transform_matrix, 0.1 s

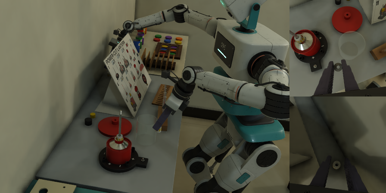R 595 -472 53, 42 32 -85, 60 -80 0, 36. L 446 219 125, 35 -21 -91, -52 -86 0, 21. Base. Camera 701 1246 819, -16 -86 -48, -99 15 7
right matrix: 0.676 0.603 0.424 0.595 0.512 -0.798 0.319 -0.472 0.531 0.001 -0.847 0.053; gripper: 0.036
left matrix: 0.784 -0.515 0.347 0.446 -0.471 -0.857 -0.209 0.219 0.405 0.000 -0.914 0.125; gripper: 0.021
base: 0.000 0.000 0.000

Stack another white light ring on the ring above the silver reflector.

right matrix: 0.675 0.603 0.424 0.595 0.512 -0.798 0.319 -0.472 0.531 0.002 -0.848 0.053
left matrix: 0.786 -0.510 0.350 0.480 -0.468 -0.860 -0.204 0.234 0.405 -0.003 -0.914 0.163; gripper: 0.000
